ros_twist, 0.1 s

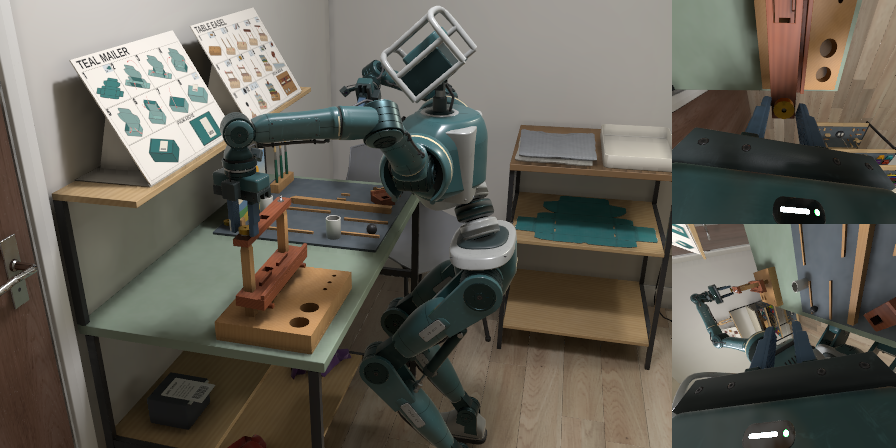R 300 -156 279, 1 87 -50, 1 -50 -87, 24. L 321 646 253, 1 0 -100, -98 22 -1, 36. Base. Camera -276 1878 835, 28 -87 -39, -95 -30 -3

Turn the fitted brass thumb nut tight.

right_twist: {linear: {x: 0.000, y: 0.000, z: 0.000}, angular: {x: 0.00, y: 0.00, z: 0.00}}
right_gripper: {position: 0.024}
left_twist: {linear: {x: -0.003, y: 0.003, z: -0.006}, angular: {x: -0.03, y: -0.02, z: 2.10}}
left_gripper: {position: 0.036}
cmd_vel: {linear: {x: 0.000, y: 0.000}, angular: {z: 0.00}}
